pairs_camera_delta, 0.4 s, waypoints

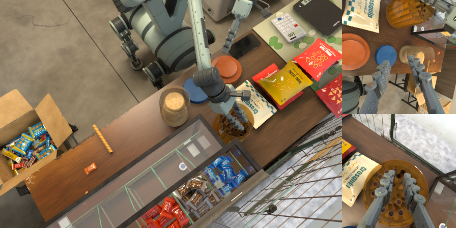R 239 27 907, 56 54 63, -48 83 -28, 20. L 199 -241 935, -26 81 53, -33 44 -83, 40. Camera 1050, -1 -33 -94

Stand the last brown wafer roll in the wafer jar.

R: position x=-41 y=-37 z=-53 rotation rx=+6.3 ry=+2.6 rz=+1.3 grip=+10 | L: position x=+0 y=-1 z=+0 rotation rx=-0.4 ry=-0.2 rz=+0.6
